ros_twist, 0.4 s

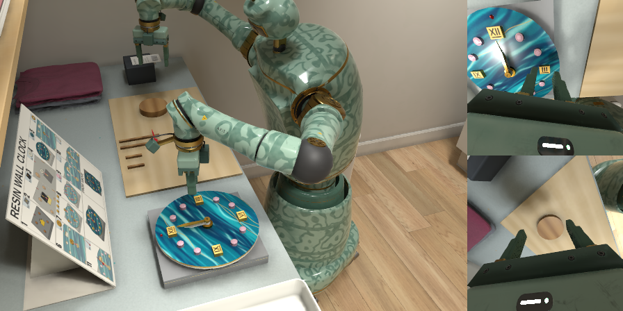R 502 -320 163, 1 0 -100, -92 40 -1, 80. L 515 299 110, -1 1 -100, -31 -95 -1, 31. Base. Camera 675 1110 820, -25 -76 -60, -95 31 1

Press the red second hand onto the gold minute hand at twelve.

right_twist: {linear: {x: 0.000, y: 0.000, z: 0.000}, angular: {x: 0.00, y: 0.00, z: 0.00}}
right_gripper: {position: 0.080}
left_twist: {linear: {x: 0.025, y: -0.192, z: 0.000}, angular: {x: 0.00, y: 0.01, z: -0.70}}
left_gripper: {position: 0.031}
cmd_vel: {linear: {x: 0.000, y: 0.000}, angular: {z: 0.000}}
